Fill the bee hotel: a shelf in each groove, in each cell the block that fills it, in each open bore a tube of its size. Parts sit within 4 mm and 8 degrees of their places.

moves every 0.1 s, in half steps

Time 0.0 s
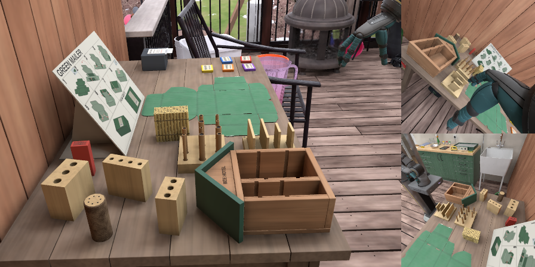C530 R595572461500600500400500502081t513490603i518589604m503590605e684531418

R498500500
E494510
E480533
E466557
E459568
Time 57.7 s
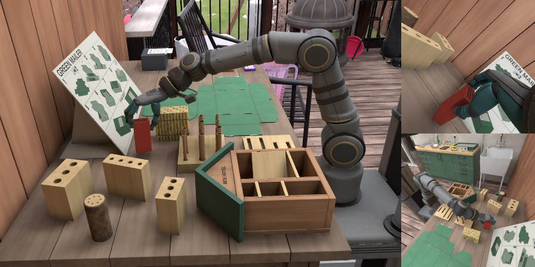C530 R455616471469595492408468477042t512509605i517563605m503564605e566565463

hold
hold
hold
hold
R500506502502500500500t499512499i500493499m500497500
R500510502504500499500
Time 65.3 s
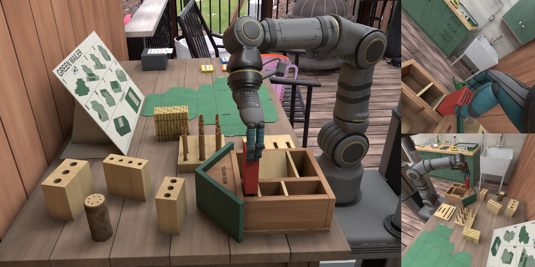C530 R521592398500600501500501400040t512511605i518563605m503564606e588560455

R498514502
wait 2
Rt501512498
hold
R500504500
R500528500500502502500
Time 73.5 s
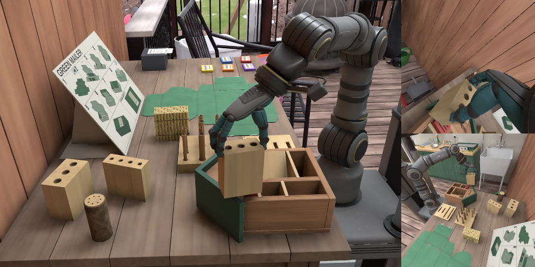C530 R517586390497600499402497482069t513499605i518580606m504581605e591560457

R627504532502526498500
R625510537502522498500
R619514536502516498500
R596522531502512498500
R569524523502508498500
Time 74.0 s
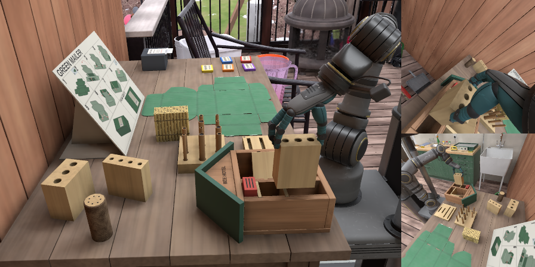C530 R544588397497600500400497498069t513499605i518580606m504581605e604563469

R537520514
hold
R502502502500500498500
R498500500500500498500
R498498502
R498500502
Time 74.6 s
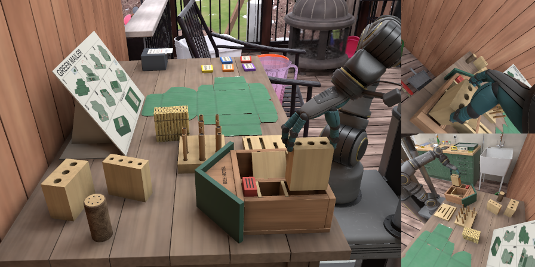C530 R549591398498600500400498500069t513499605i518580606m504581605e606564471

R498506500502500498500
R496516501
R496522501
R498522500
R498514500
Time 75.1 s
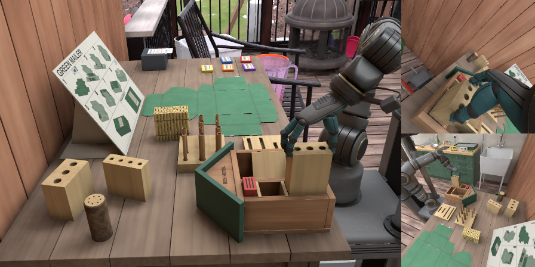C530 R549594398499600501400499500069t513499605i518580606m504581605e606564471

hold
hold
hold
R498526502
R498554502
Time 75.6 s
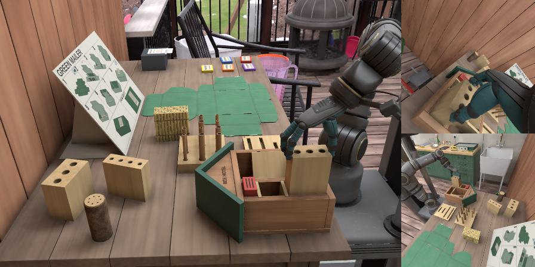C530 R548595398499600501400499500069t513499605i518580606m504581605e606564471

R498578502
R498584500e501502508
R498570502e499500506
R498550502t501514501i499490501m500494500
R500526502t500505500i500497500m500498500
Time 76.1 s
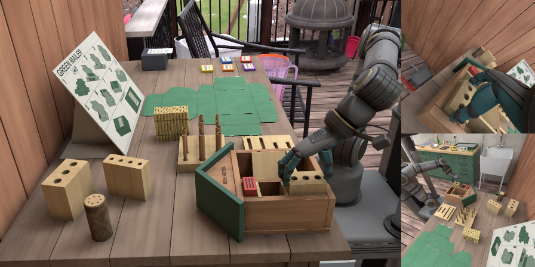C530 R548612398499600501400499500069t513499605i518580606m504581605e607565472

Rt500499500i500501500m500501500
Rt500499500i500501500m500502500
Rt500499500i500502500m500502500
Rt500499500i500502500m500502500
Rt500498500i500502500m500503500
hold
Rt500498500
Ri500501500
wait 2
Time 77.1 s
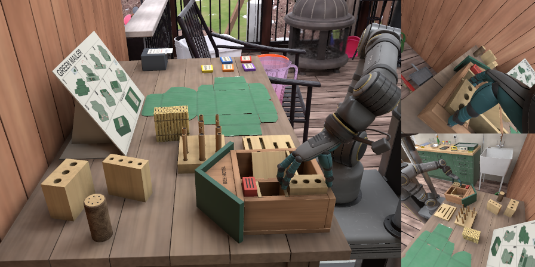C530 R549614398499600501400499500080t513493604i518586605m503585605e607565472

R498476502
R492454501t500504500i500497500m500498500
R465446499496502501500t500506500i500491500m500492500
R433454499490504500500i500490500m500490500
R400468498486506500500t500505500i500496500m500495500
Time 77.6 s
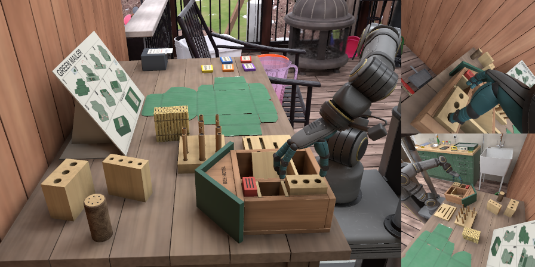C530 R546607398499600500400499500069t513498604i518579606m503580605e606564471

R380478497482508501500t500505500i500497500m500496500
R370488497482510501500t500506501i500497500m500499500
R366492497480510501500t500502500i500499500m500498500
R364496497480510501500t500506500i500498500m500498500
R364500497480508503500t500511499i500494500m500496499
